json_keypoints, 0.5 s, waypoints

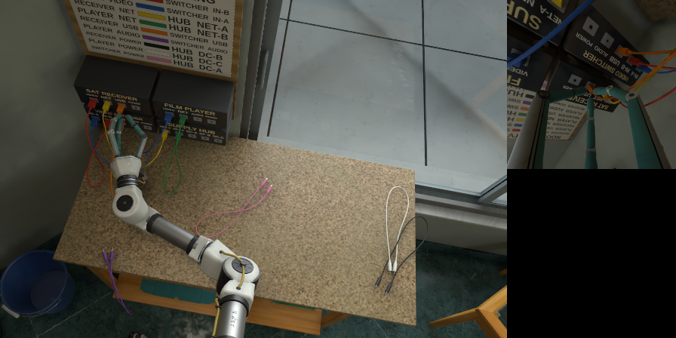R 767 183 290, 95 32 0, -32 95 0, 16, tips 0 -18 199, 11 5 200, -12 5 200. Base. Camera 99 -202 1419, 45 -3 -89, 11 -99 8
{"arm": {"points": [653.4, 144.6, 290.2, 772.9, 165.6, 289.8, 761.6, 199.6, 289.8], "thumb": [0.0, -18.1, 199.5], "index": [11.3, 4.6, 199.8], "middle": [-11.7, 4.8, 200.2]}, "base": [0.0, 0.0, 0.000]}

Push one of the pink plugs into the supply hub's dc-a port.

{"arm": {"points": [569.6, 118.9, 302.5, 689.3, 139.3, 302.3, 677.6, 174.3, 302.2], "thumb": [0.0, -14.6, 199.5], "index": [13.8, 7.6, 199.8], "middle": [-13.2, 7.4, 199.7]}, "base": [-0.2, -0.1, 0.000]}
